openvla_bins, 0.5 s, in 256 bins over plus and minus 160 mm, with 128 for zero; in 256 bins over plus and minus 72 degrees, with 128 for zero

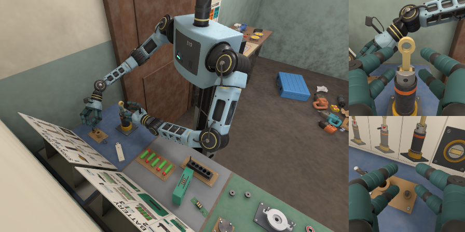R -480 41 995, -22 97 -13, -96 -20 19, 23, tips 19 -19 131, 19 20 131, -19 20 131, -19 -20 131. L -262 -41 957, -81 -43 40, 59 -56 58, 36, tips 18 26 131, 19 -26 131, -19 -26 131, -19 26 131. Base. Camera 1675, 2 -72 -69

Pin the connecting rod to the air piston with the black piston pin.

128 142 141 128 128 128 43 128 128 128 128 129 128 128 128 128 128 127 128 177 154 71 127 128 128 81 128 128 128 128 128 128 128 128 128 128 128 128 128 128 128
